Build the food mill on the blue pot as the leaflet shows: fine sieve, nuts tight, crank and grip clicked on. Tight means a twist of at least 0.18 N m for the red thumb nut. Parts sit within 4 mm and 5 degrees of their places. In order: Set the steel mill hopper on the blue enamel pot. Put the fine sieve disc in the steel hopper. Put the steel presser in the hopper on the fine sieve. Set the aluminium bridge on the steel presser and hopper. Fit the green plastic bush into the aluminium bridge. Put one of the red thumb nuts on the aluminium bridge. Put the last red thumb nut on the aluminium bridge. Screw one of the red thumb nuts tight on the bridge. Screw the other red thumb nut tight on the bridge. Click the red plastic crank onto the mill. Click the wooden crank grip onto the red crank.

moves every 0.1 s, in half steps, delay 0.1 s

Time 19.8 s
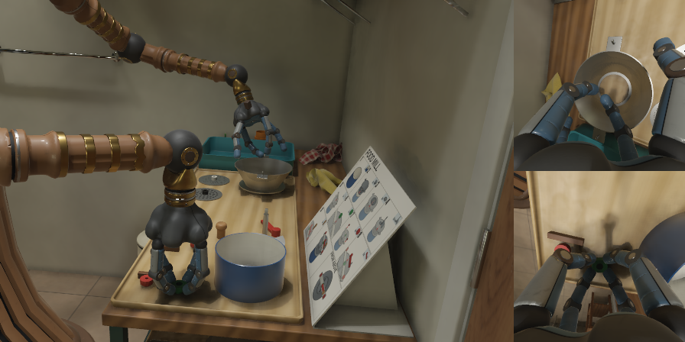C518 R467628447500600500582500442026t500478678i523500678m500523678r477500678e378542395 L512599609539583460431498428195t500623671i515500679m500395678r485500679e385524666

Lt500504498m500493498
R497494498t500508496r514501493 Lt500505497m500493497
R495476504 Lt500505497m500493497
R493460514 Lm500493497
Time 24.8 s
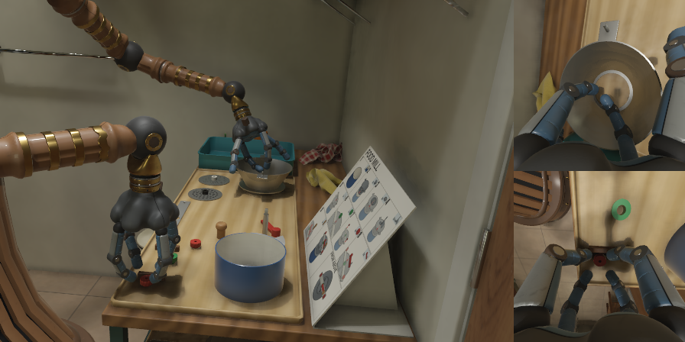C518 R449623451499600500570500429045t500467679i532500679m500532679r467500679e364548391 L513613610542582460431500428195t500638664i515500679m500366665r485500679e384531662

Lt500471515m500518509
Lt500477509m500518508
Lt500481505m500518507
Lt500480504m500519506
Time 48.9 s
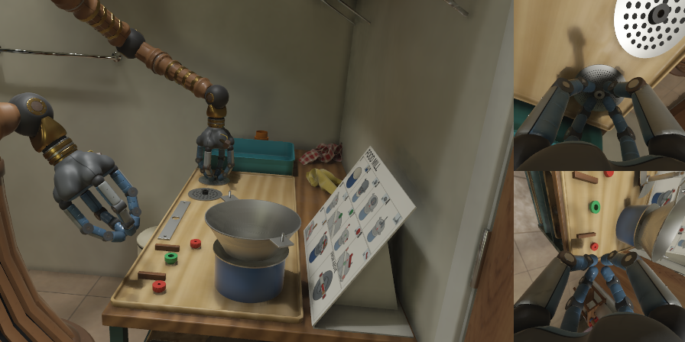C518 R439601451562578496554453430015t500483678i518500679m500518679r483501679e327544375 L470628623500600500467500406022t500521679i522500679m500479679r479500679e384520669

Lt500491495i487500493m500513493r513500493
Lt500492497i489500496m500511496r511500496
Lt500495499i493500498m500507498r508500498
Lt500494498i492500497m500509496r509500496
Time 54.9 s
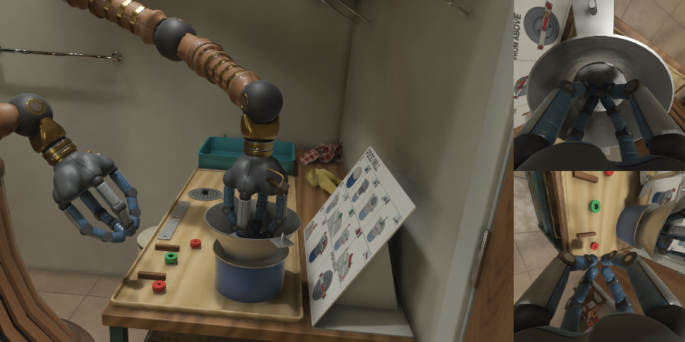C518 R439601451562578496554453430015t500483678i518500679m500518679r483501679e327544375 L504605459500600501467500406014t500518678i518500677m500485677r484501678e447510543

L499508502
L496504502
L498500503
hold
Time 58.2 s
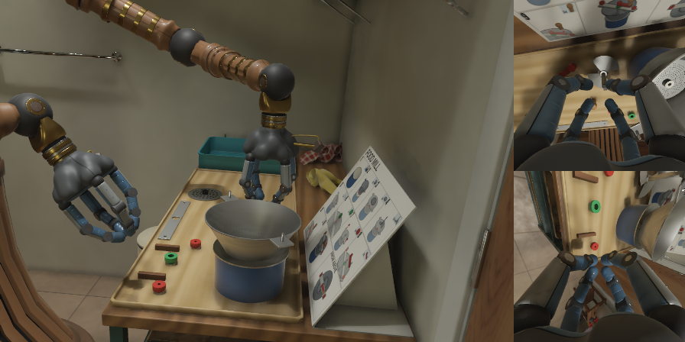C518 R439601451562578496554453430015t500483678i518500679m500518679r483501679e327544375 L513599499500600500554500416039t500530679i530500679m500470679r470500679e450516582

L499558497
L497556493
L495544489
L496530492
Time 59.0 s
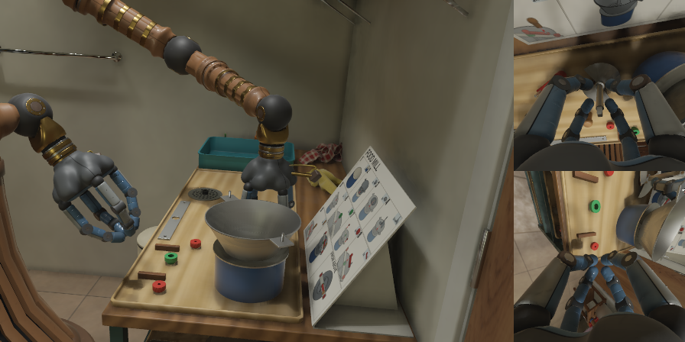C518 R439601451562578496554453430015t500483678i518500679m500518679r483501679e327544375 L513616496500600501554501416039t500530679i530500679m500470679r470500679e447522574

hold
hold
Lt500497500i497500500m500503500r502500500
L499498502498500499500t500495500i495500500m500505500r505500500
Lt500495500i495500500m500505500
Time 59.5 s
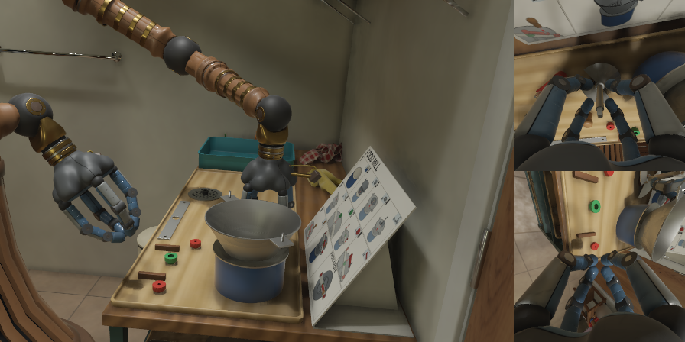C518 R439601451562578496554453430015t500483678i518500679m500518679r483501679e327544375 L513616496500600500554500416038t500529679i529500679m500471679r471500679e447522575

L498494503t500495500i495500500m500506500r505500500
L498478503t500495500i495500500m500506500r505500500
L498456506t500495500i495500500m500506500r505500500
L502430516t500495500i494500500m500506500r505500500
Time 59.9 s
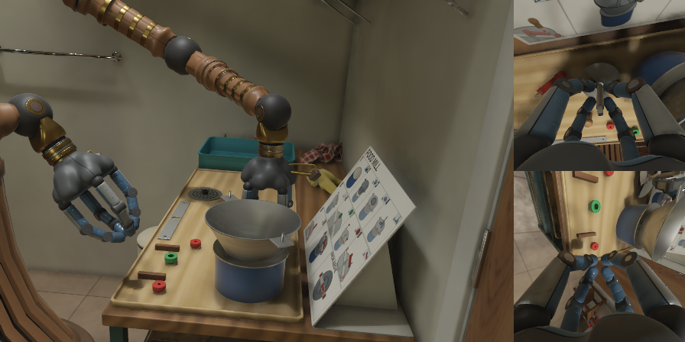C518 R439601451562578496554453430015t500483678i518500679m500518679r483501679e327544375 L513614496501600500554500416025t500522679i523500679m500477679r476500679e447521576

L503412524t500495500i494500500m500506500r505500500
L504402527t500495500i494500500m500506500r505500500e514468529
L503402524t500495500i494500500m500506500r500501500
L502402518t500498499i496500498m500504498r504500498
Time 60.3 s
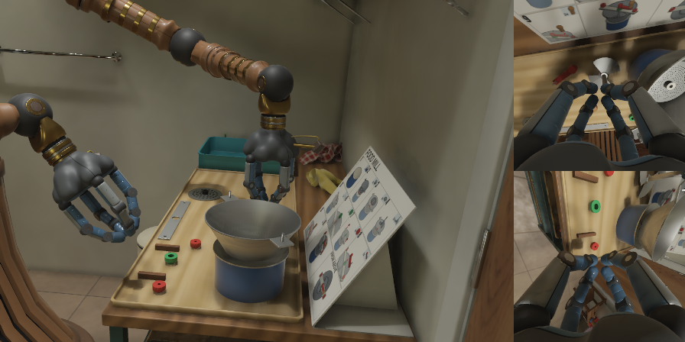C518 R439601451562578496554453430015t500483678i518500679m500518679r483501679e327544375 L514597500501600500554499416012t500516679i517500679m500484680r482500679e450515584

L502402511t500494497i491500495m500510495r510500496
L494408487501500503500t500498500i498500499m500501499r505500500
L489420459i499500501
L481442432t500499500i497500499m500503499r502500499
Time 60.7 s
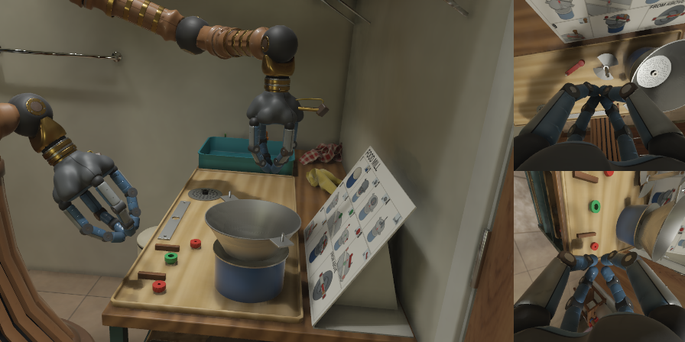C518 R439601451562578496554453430015t500483678i518500679m500518679r483501679e327544375 L514576501501600499554499416003t500512678i512500678m500489678r487500678e453507588

L477464415t500497499i495500498m500505498r504500498
L476486407t500499500i499500500m501500500r502500500e503492413
L477502405m500499500
L476514407
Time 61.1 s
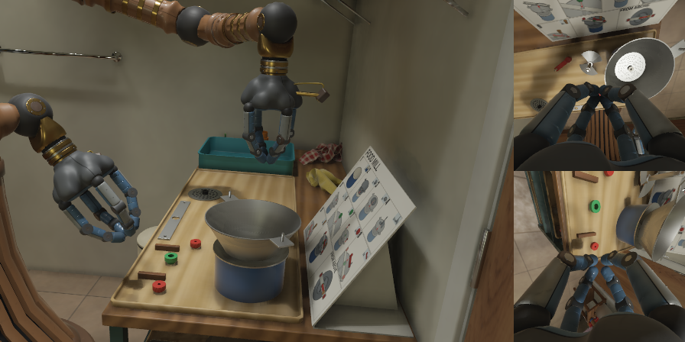C518 R439601451562578496554453430015t500483678i518500679m500518679r483501679e327544375 L510568484500600500554500416003t500512679i513500679m500489679r487500679e455501573

L477518412
L478520425m500501500
L484520441
L488516463
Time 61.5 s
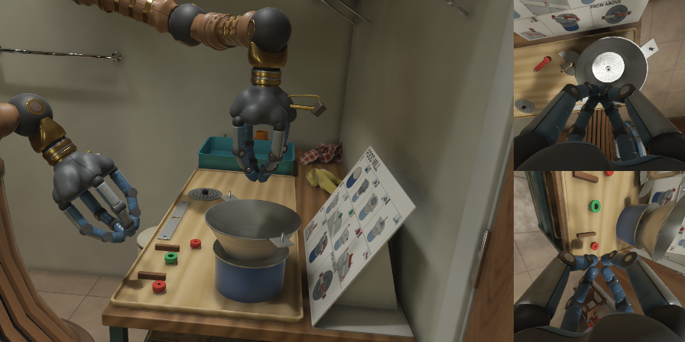C518 R439601451562578496554453430015t500483678i518500679m500518679r483501679e327544375 L505572464500600500554501416005t500512680i513500680m500487679r487500680e454501555

L492510483
L496504495
hold
hold
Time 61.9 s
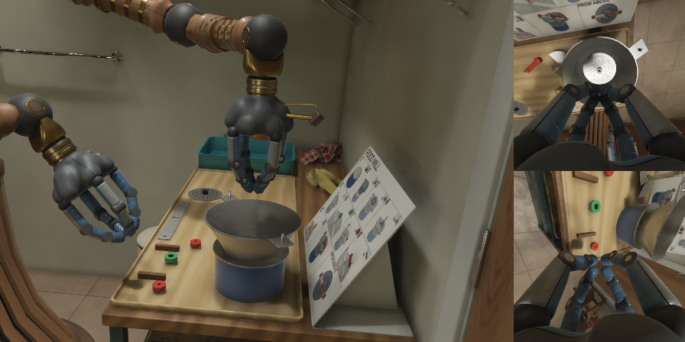C518 R439601451562578496554453430015t500483678i518500679m500518679r483501679e327544375 L504575458500600500554500416005t500512680i513500680m500488679r487500680e452501550

hold
L504500529t500502499i501500499m500498499r499500499
L510504560t500507499i507500499m500493499r493500499
L517510586t500513500i512500499m500487500r488500499
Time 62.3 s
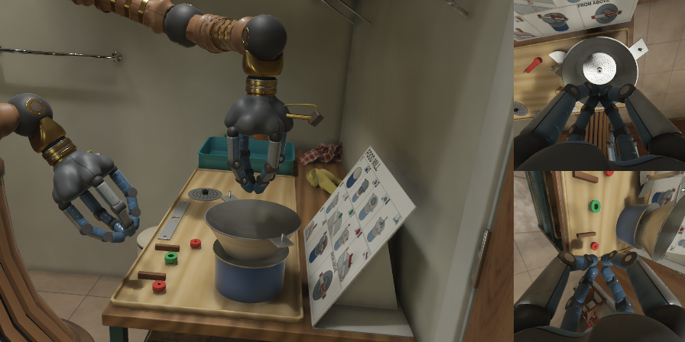C518 R439601451562578496554453430015t500483678i518500679m500518679r483501679e327544375 L504575460500600500554500416006t500513679i513500679m500487679r487500679e453501552

L520518600t500515500i515500500m500484501r485500500e502526576
L522526604i512500501m500488501r488500501
L520536600
L518548592
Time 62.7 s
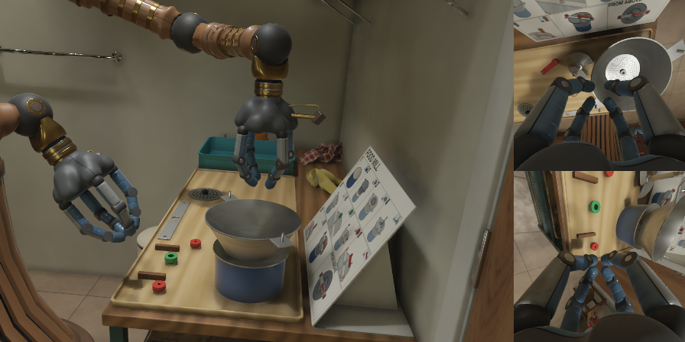C518 R439601451562578496554453430015t500483678i518500679m500518679r483501679e327544375 L509579480501600499554499416036t500528679i527500678m500473679r473500678e454507570

L516560580
L512564558
L507562536
L501564517
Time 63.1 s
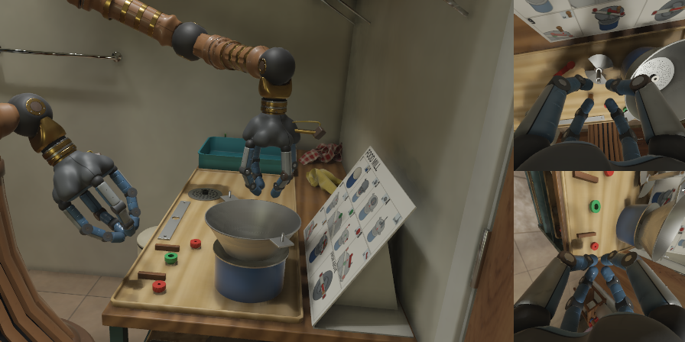C518 R439601451562578496554453430015t500483678i518500679m500518679r483501679e327544375 L513592497500600499554499416040t500530679i530500679m500470679r470500679e451513582

L498566503
L496566495
L496564492
L496550492
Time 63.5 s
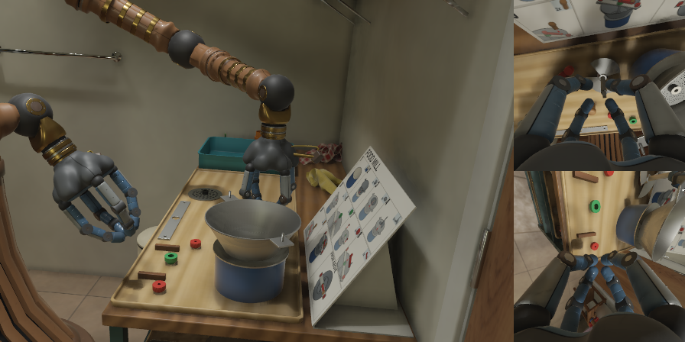C518 R439601451562578496554453430015t500483678i518500679m500518679r483501679e327544375 L513607498500600500554500416040t500530679i530500679m500470679r470500679e449518579

L496536492
L496520495
L497508498
L497500501
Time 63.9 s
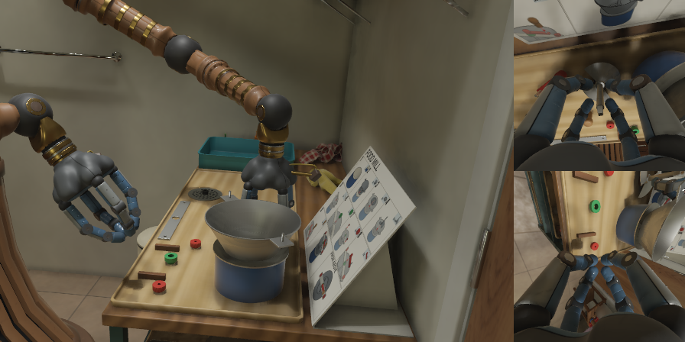C518 R439601451562578496554453430015t500483678i518500679m500518679r483501679e327544375 L513616496500600500554500416040t500530679i530500679m500470679r470500679e447521575

hold
hold
L499498502t500497500i497500500m500503500r503500500
Lt500495500i494500500m500505500r506500500
L499498502m500505500
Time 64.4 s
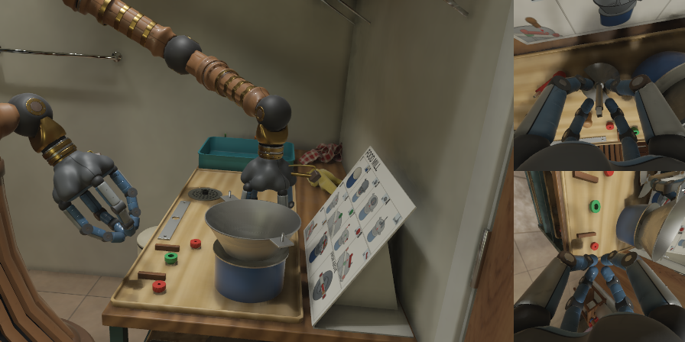C518 R439601451562578496554453430015t500483678i518500679m500518679r483501679e327544375 L513616496500600500554500416037t500528679i529500679m500471679r471500679e447521575

Lt500495500i494500500m500506500r506500500
Lt500495500i494500499m500506499r506500499
Lt500495500i494500499m500506499r506500499
Lt500495500i494500500m500506500r506500500
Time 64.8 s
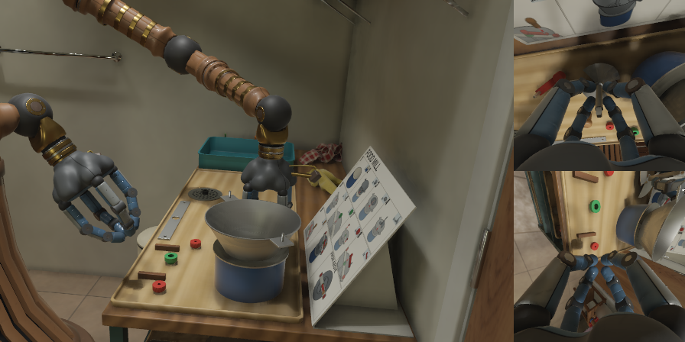C518 R439601451562578496554453430015t500483678i518500679m500518679r483501679e327544375 L513616496500600500554500416024t500522679i521500679m500478679r479500679e447521575

Lt500495500i495500500r505500500
Lt500495500i495500500m500505500r505500500
Lt500495500i494500500m500506500r506500500
Lt500499499i498500499m500502499r502500499
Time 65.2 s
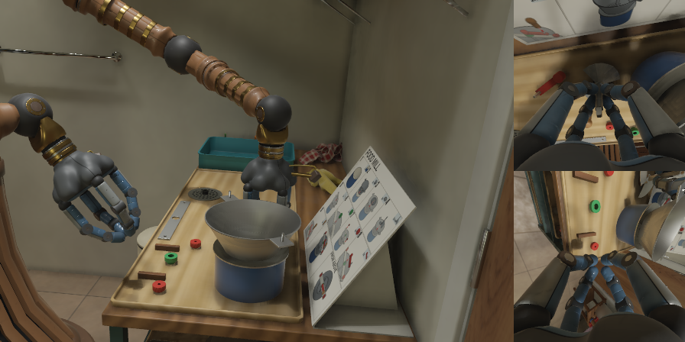C518 R439601451562578496554453430015t500483678i518500679m500518679r483501679e327544375 L513616496500600500554500416012t500516679i516500679m500484679r484500679e447521575

L498496503t500497497i494500496m500506496r506500496
L499480504t500493495i489500492m500511492r511500492e502500497
L500456507t500491495i486500491m500514491r514500491
L502428516m500513493
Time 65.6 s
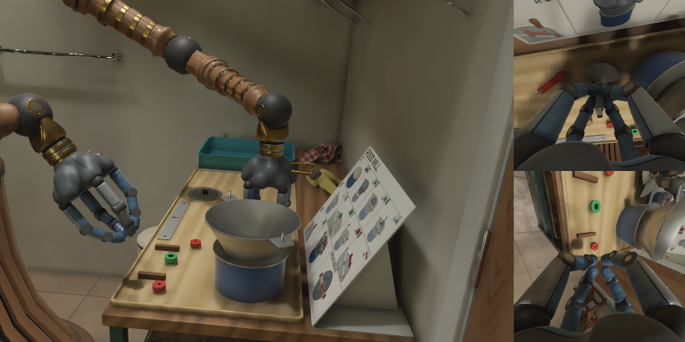C518 R439601451562578496554453430015t500483678i518500679m500518679r483501679e327544375 L513613496500600500554500416008t500514677i514500678m500486678r486501678e447521575

L502408523i487499493r513499493
L504402527t500493496
L504402527501500503500
L504402519
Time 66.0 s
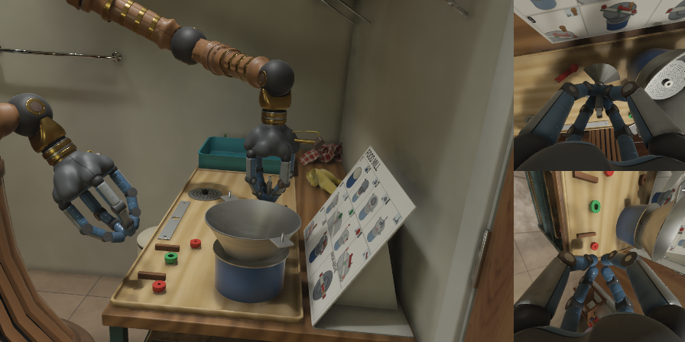C518 R439601451562578496554453430015t500483678i518500679m500518679r483501679e327544375 L514594501501600500554499416008t500513677i514500678m500486678r486500678e450515584

L501402510e514462507
L494408487
L489418459
L482440430
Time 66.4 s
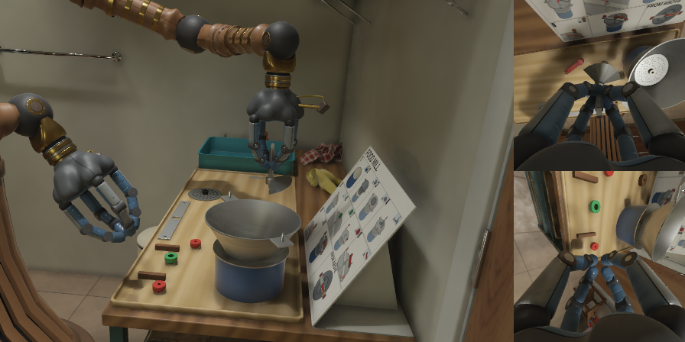C518 R439601451562578496554453430015t500483678i518500679m500518679r483501679e327544375 L514574500500600500554500416008t500513677i514500678m500486678r486500678e453507587

L476464414
L476486407
L476500407
L477510408
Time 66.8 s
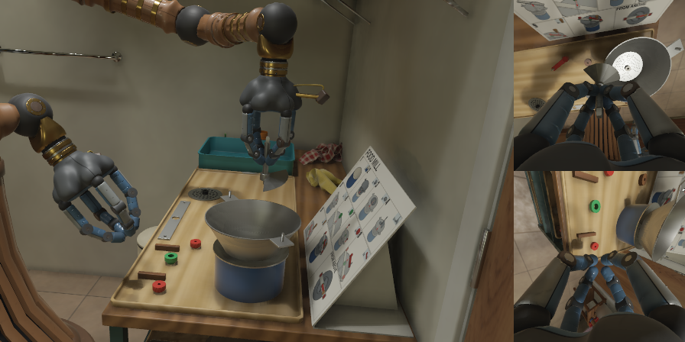C518 R439601451562578496554453430015t500483678i518500679m500518679r483501679e327544375 L509568481499600500554501416008t500513677i514500678m500486678r486500678e456501573

L477516412
L480520426e485508422
L483520443
L488516463
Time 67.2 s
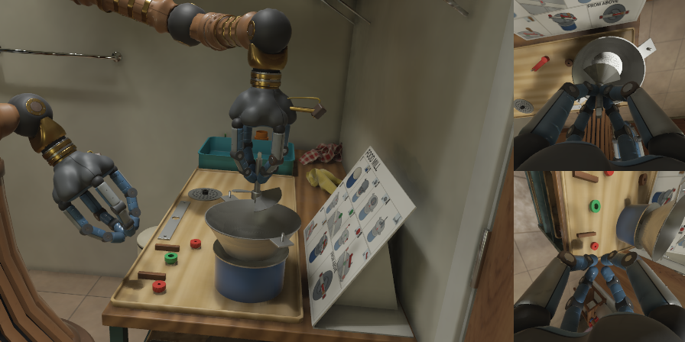C518 R439601451562578496554453430015t500483678i518500679m500518679r483501679e327545375 L505573463499600501554501416008t500513677i514500678m500486678r486500678e454500555

L493510481
hold
hold
L498496503
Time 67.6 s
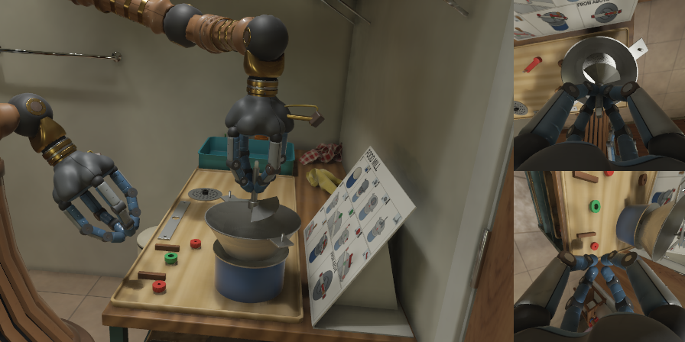C518 R439601451562578496554453430015t500483678i518500679m500518679r483501679e327545375 L504575458499600500554501416008t500513677i514500678m500486678r486500678e452501549

hold
hold
hold
L499520504
L499542504
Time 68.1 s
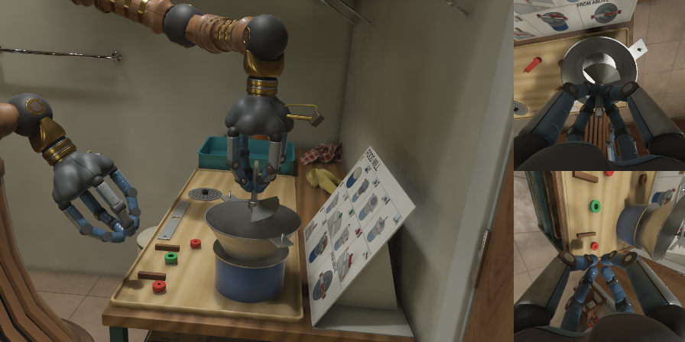C518 R439601451562578496554453430015t500483678i518500679m500518679r483501679e327545375 L504575458500600500554500416008t500513677i514500678m500486678r486500678e452501549

L499558504
L501558503
L498550503
L496536502
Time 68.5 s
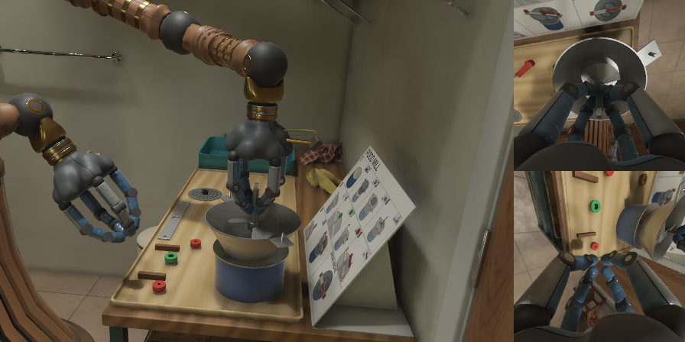C518 R439601451562578496554453430015t500483678i518500679m500518679r483501679e327545375 L504588458499600500554501416008t500513677i514500678m500486678r486500678e450506547

L498522503
L498514503
L498512503
L498512503
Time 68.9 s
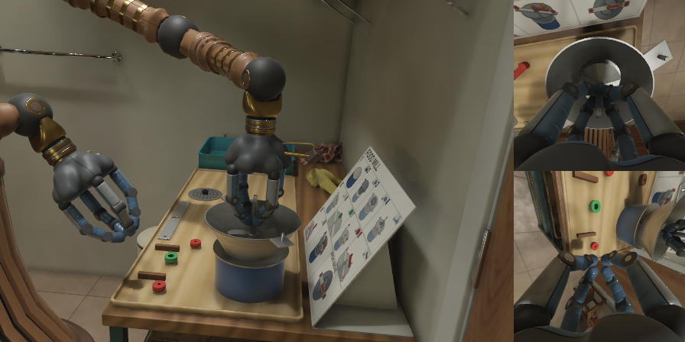C518 R439601451562578496554453430015t500483678i518500679m500518679r483501679e327545375 L504594458499600500554500416008t500513677i514500678m500486678r486500678e449508546

L498512503
L498510503
hold
hold
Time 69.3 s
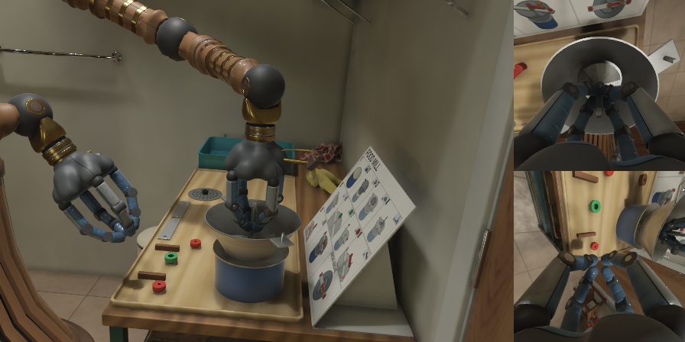C518 R439601451562578496554453430015t500483678i518500679m500518679r483501679e327545375 L504597458499600500554500416008t500513677i514500678m500486678r486500678e448510545

hold
Lt500497498i493500496m500507496r507500496
Lt500501500i499500500m500501500r501500500
Li501500500m500499500r499500500
Lt500501500i502500500m500498500r498500500
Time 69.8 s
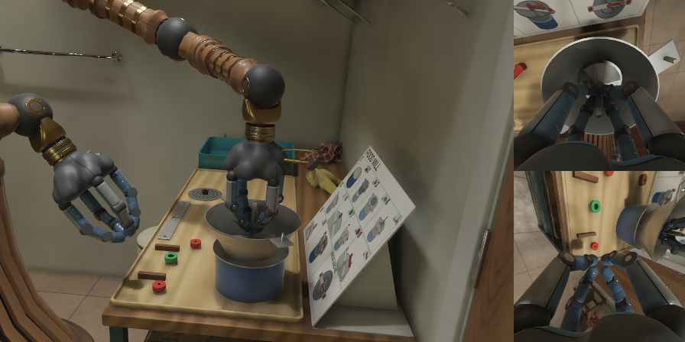C518 R439601451562578496554453430015t500483678i518500679m500518679r483501679e327545375 L504597458500600500554500416010t500515678i515501679m500485679r485501679e448510546

Lt500502499i502500499m500498499r498500499
L498494503t500503499i503500499m500497499r497500499
L498480503t500508500i508500500m500493500r493500500
L498462503t500507502m500493501r493500501
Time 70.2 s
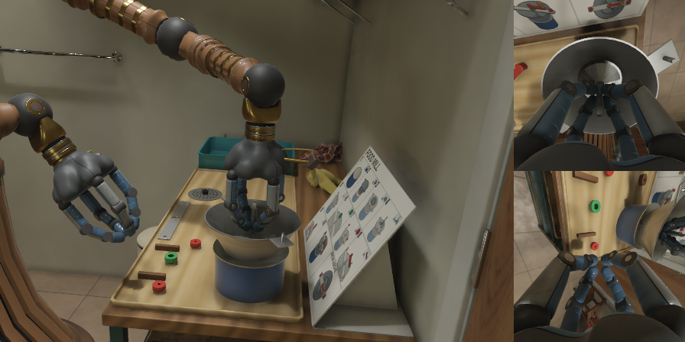C518 R439601451562578496554453430015t500483678i518500679m500518679r483501679e327545375 L504596459500600500554500416015t500518677i517500678m500482678r483501678e448510546

L496432502m500494501
L494410506500502500500t500502501i503500501r497499501
L487408520500512500500
L473426537500524500500t500501500e515486549
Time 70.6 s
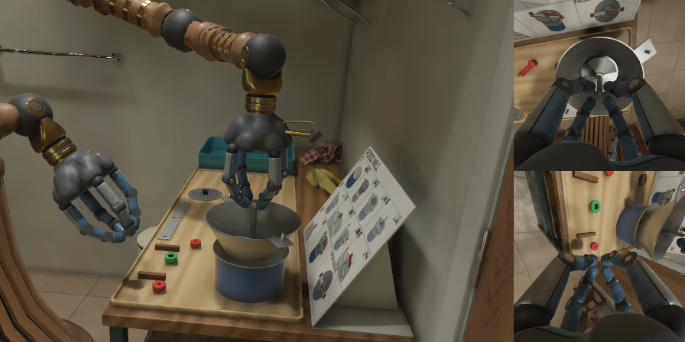C518 R439601451562578496554453430015t500483678i518500679m500518679r483501679e327545375 L504581459500600500553499415028t500524679i524501678m500476679r476500679e451504549

L458460559499532502500r499500500
L447496575501534503500
L446520581502536501500
L445528579501536503500
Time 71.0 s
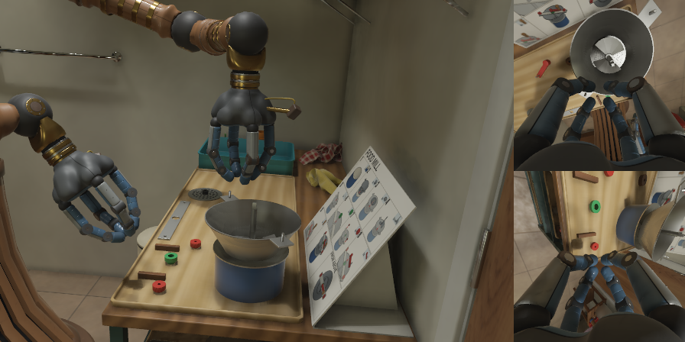C518 R439601451562578496554453430015t500483678i518500679m500518679r483501679e327544375 L495574472501600499531499405029t500525679i524501679m500476679r475500679e454505567

L444536576502534504500
L446540574503534502500
L447544573501536503500
L448546574501536503500e476534573
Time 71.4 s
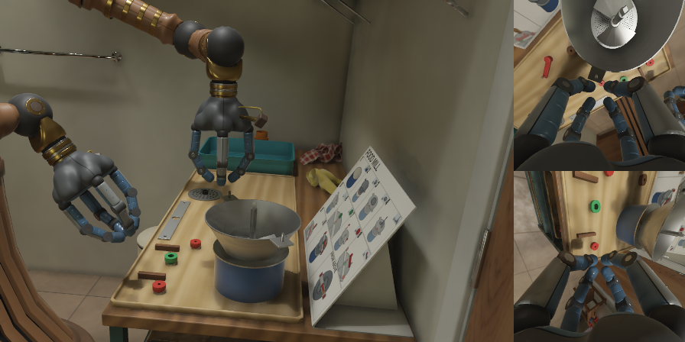C518 R439601451562578496554453430015t500483678i518500679m500518679r483501679e327544375 L483582488501600500505500400029t500525679i524501679m500476679r475500679e452511586

L448548574501534503500
L449548572502534501500
L452548569502534501500
L450552568502534501500
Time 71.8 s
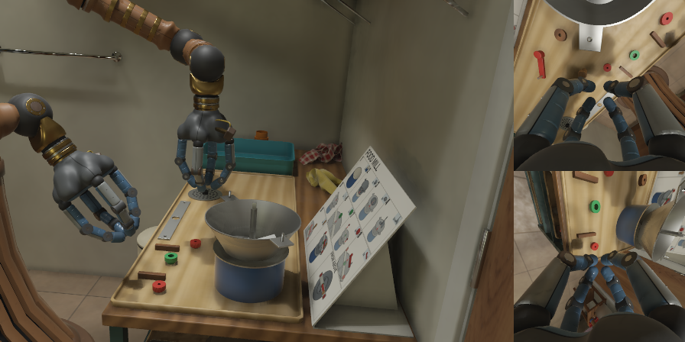C518 R439601451562578496554453430015t500483678i518500679m500518679r483501679e327544375 L473593504501600500479500402029t500525679i524501679m500475679r475500679e446517603

L450552568501534503500
L453552567499534502500
L456554567500534500500e467514557
L455556564502534501500e467512553
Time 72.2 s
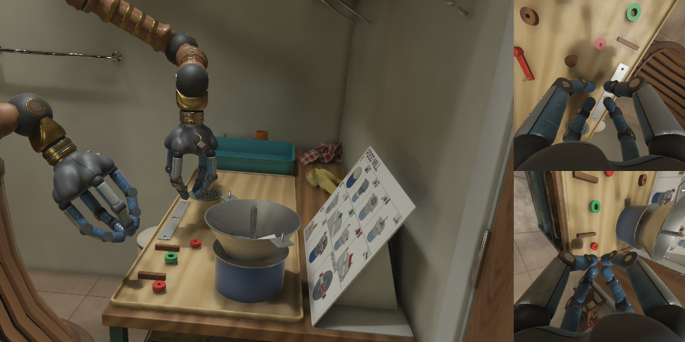C518 R439601451562578496554453430015t500483678i518500679m500518679r483501679e327544375 L462605518501600499454500411029t500525679i524501679m500475679r475500679e439520617

L456558562502534501500
L458558559500534500500
L464554550500528500500
L472546539500522500500
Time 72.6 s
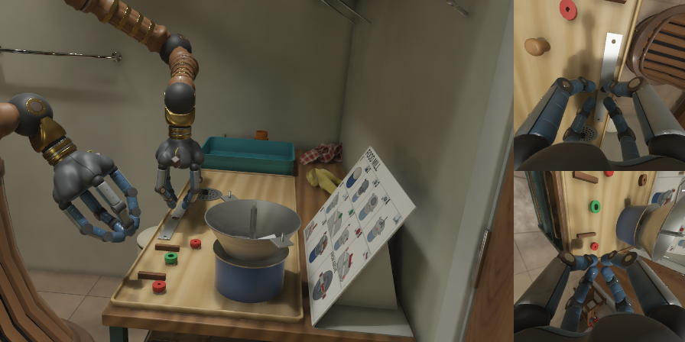C518 R439601451562578496554453430015t500483678i518500679m500518679r483501679e327544375 L453618531501600500433500426030t500525679i524501679m500475679r475500679e432521629

L483532522500516500500
L491520511502510501500
L495510504
Le497508498
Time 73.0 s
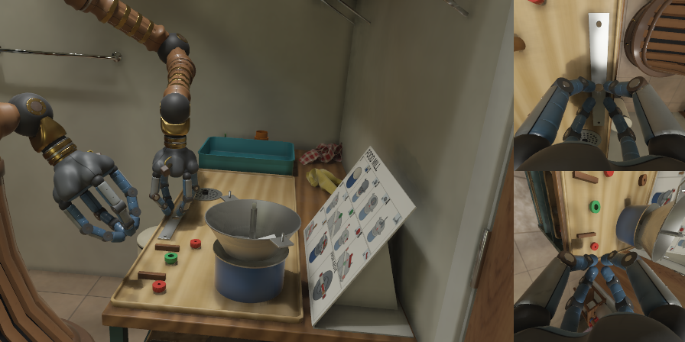C518 R439601451562578496554453430015t500483678i518500679m500518679r483501679e327544375 L450625536500600500425501434030t500525679i524501679m500475679r475500679e430521632

hold
hold
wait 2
L498498499
L498500496
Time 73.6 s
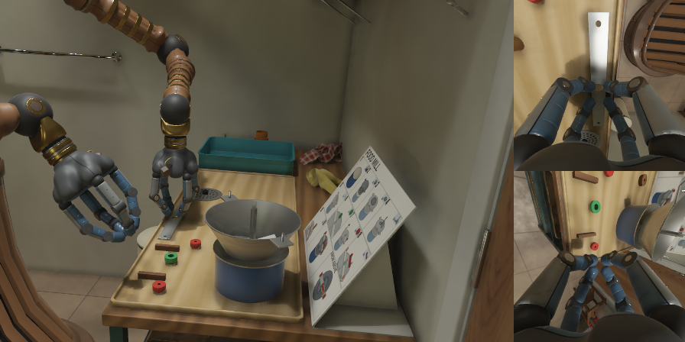C518 R439601451562578496554453430015t500483678i518500679m500518679r483501679e327544375 L450625536500600500425500434029t500525679i524501679m500475679r475500679e429522632

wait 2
L499498502
hold
Lt500495500i496499500m500504500r505500500
L502502501497502501500
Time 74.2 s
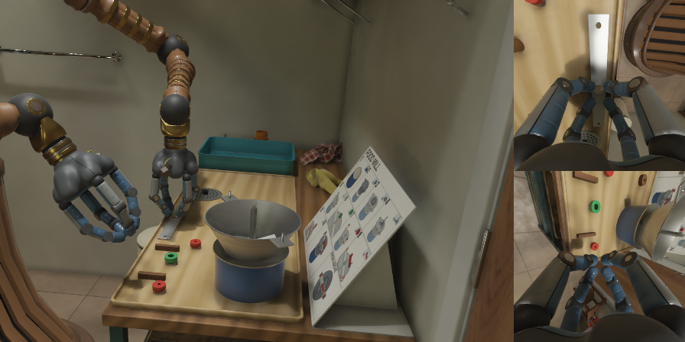C518 R439601451562578496554453430015t500483678i518500679m500518679r483501679e327544375 L450625535500600500425500434029t500525679i524501679m500475679r475500679e430522632

L503504502t500495500i495500500m500505500r505500500
L501504503t500495500i495500500m500505500r506500500
L497506501t500496500i495500500m500505500
L498508499t500498499i497500499m500503499r503500498
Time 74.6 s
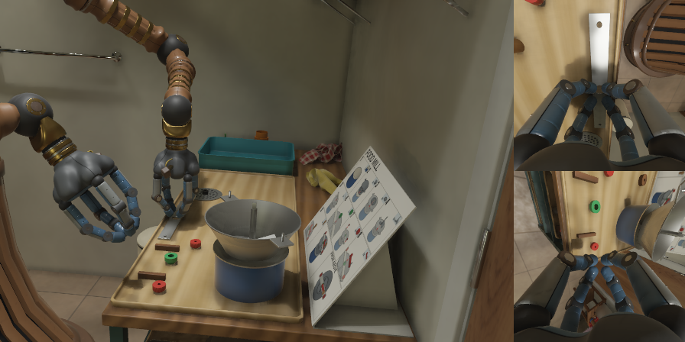C518 R439601451562578496554453430015t500483678i518500679m500518679r483501679e327544375 L451626535500600499424499434019t500519679i519500679m500480679r481500679e429522632

L498510499t500495497i492500496m500508496r508500495
L499510502t500499500i499500500m500501500r501500500
L506508499
L516502494m500498502
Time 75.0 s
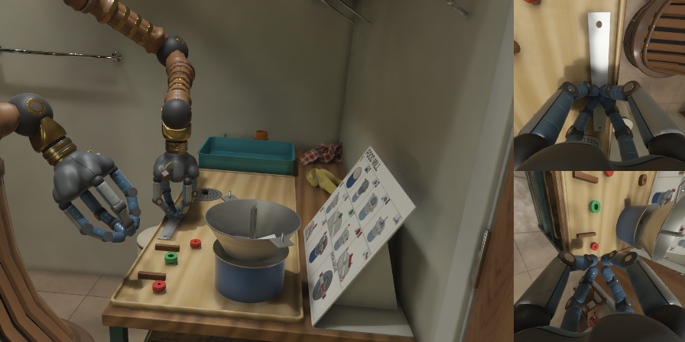C518 R439601451562578496554453430015t500483678i518500679m500518679r483501679e327544375 L451628535500600499425499434008t500514677i513500677m500486677r487500676e429523632

L526502491t500499500i498500499m500502499r502500499
L530504491t500496498i492500497m500507497r508500496
L530502491t500496498i492500496m500507496
L529500493t500504503i503500502m500497502r497500502
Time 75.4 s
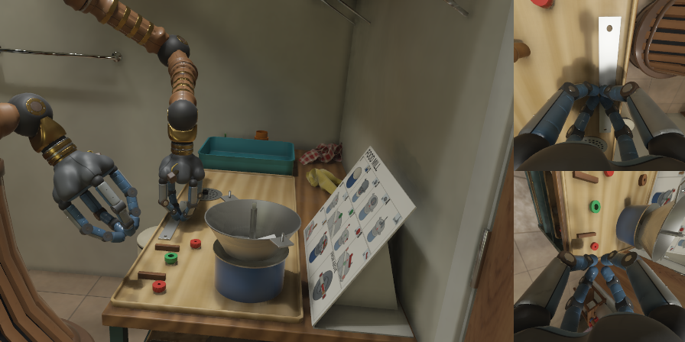C518 R439601451562578496554453430015t500483678i518500679m500518679r483501679e327544375 L456628533500600499424499434005t500512677i513500677m500487677r487500678e431523629

L521500494t500505503i504500502r497499502
hold
Lt500504502
L499498502500500500500t500505502
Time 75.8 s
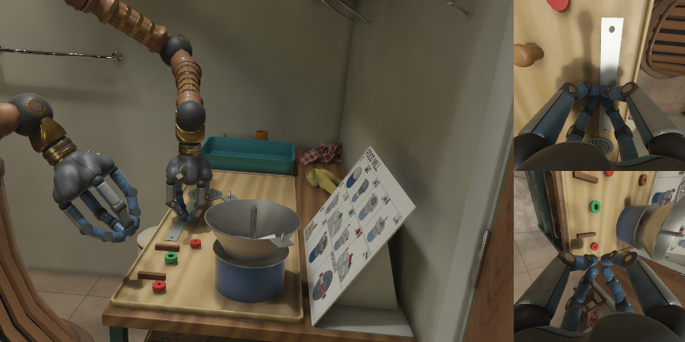C518 R439601451562578496554453430015t500483678i518500679m500518679r483501679e327544375 L460628532499600499425499434008t500513678i515500679m499485679r484500679e433522627

Lr500500499
hold
Lt500503501r500499499
hold
Lt500504501i502500500m501498500r499499500
L493492500t500510501i507500500m501493500r493499500
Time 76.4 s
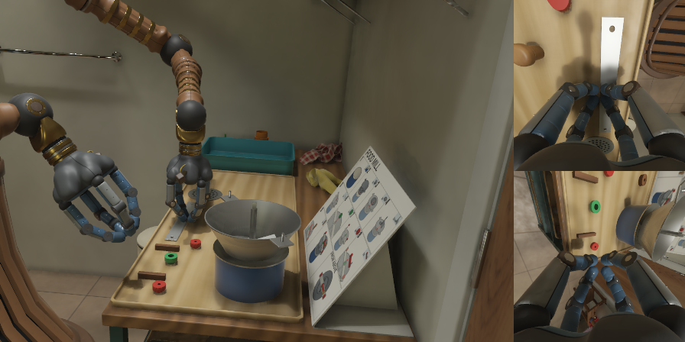C518 R439601451562578496554453430015t500483678i518500679m500518679r483501679e327544375 L460628532499600499425499434012t500517679i515500679m499485679r484500679e433522627

L484478502501502498500t500517501i513500500m500488500r486499500
L479478503t500516499i517500500m500483500r483500500
L478490504501502498500t500514499i519500500m500481500r482501500
L483500503t500509499i515500500m500485500r487501500
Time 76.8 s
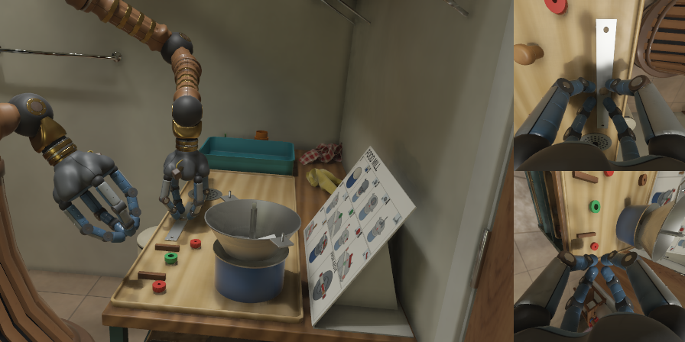C518 R439601451562578496554453430015t500483678i518500679m500518679r483501679e327544375 L458625532500600500424500435038t500532679i526500679m500474678r473499678e433520628

Lt500505500
hold
hold
hold
